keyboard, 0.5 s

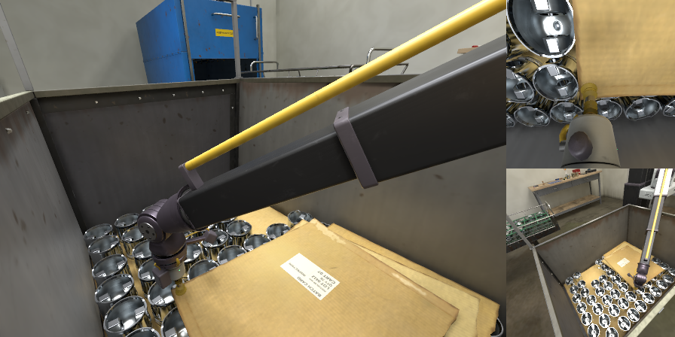R -183 452 380, 5 100 0, 76 -4 -65, 0. Camera 783, -2 38 92, 100 4 0

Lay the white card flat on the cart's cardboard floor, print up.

> a44 f1 s1 i1 q13 j2
